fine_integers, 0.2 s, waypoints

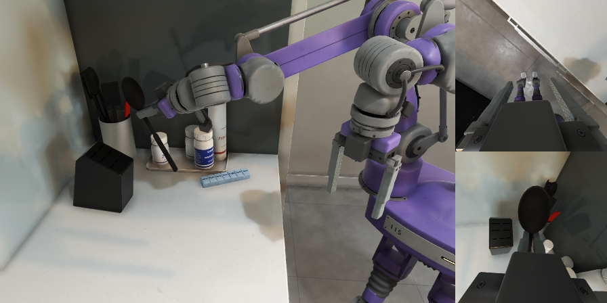R 545 -554 257, 18 -86 -47, -91 -32 24, 9. L 409 -65 227, 0 0 -100, 0 -100 0, 80. Camera 892 159 621, -55 -65 -53, -76 65 0
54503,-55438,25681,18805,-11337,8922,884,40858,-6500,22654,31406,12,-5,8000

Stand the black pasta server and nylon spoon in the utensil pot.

54569,-56135,27681,16656,-10825,10283,0,40840,-6491,22651,31414,6,0,8000
